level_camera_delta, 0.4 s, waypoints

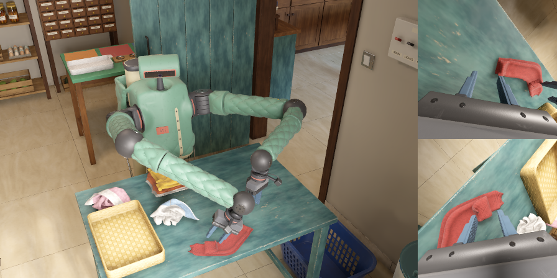R 15 1210 1178, -50 87 3, -87 -50 5, 45. L 183 1184 1345, -10 98 -14, -59 -17 -79, 44. Base. Camera 1282, 0 54 84, 100 1 0

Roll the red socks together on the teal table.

R491499501499500468507 L500500500500500500499 B500500500
